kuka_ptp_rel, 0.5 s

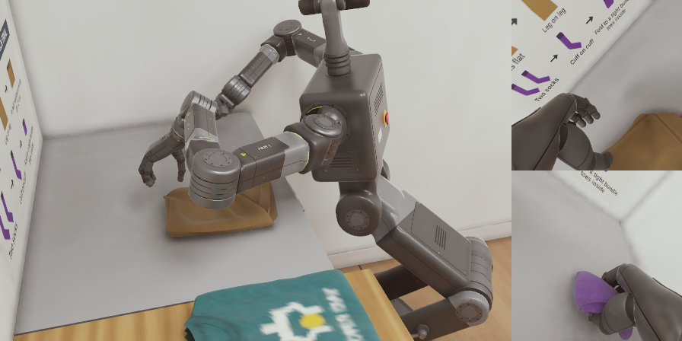R joints 103 46 -108 120 41 -64 83, 514 -136 815, 10 1 -99, 99 14 10, 15, tips 16 38 122, 21 67 125, 4 68 124, -13 68 122, -28 69 110. L joints 118 66 -97 132 66 -87 82, 443 259 932, 0 0 -100, -96 -27 0, 56, tips 15 -11 124, 21 -83 125, 4 -83 125, -13 -83 122, -28 -85 109. Torso joints 191. Base. Camera -231 1507 1746, 28 -82 -50, -95 -30 -5

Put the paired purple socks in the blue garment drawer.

R: PTP_REL {A1 -0.15, A2 -0.14, A3 -0.01, A4 -0.18, A5 -0.14, A6 0.06, A7 0.05}
R: GRIP(0.0)
R: SET_thumb({thumb_x 0.1, thumb_y 3.0, thumb_z 0.4})
R: SET_index({index_x 0.2, index_y -3.6, index_z -0.5})
R: SET_middle({middle_x -0.2, middle_y -4.6, middle_z 0.8})
R: SET_ring({ring_x -0.1, ring_y -5.9, ring_z -0.2})
R: SET_little({little_x -0.2, little_y -4.5, little_z 0.1})
L: GRIP(56.2)
